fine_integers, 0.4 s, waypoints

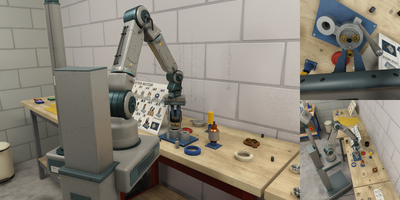R 467 -107 116, 8 1 -100, -14 99 0, 15. Base. Camera -725 -473 500, 89 39 -22, 39 -92 -3
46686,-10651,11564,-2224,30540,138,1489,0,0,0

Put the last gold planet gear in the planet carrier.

46552,-10678,10555,-2213,30526,132,24,49,0,-4
